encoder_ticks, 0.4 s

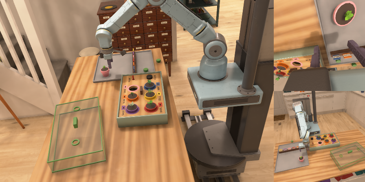R joints 12 41 14 87 -28 62 -10, 637 -35 111, 2 0 -100, -3 -100 0, 68. Torso joints 468. Base. Camera 433 1175 760, 5 -82 -57, -99 2 -11
2187,2511,2206,3033,1732,2751,1937,68,468,0,0,2048

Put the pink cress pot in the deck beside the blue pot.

2209,2619,2191,2848,1701,2859,1838,68,468,0,0,2048
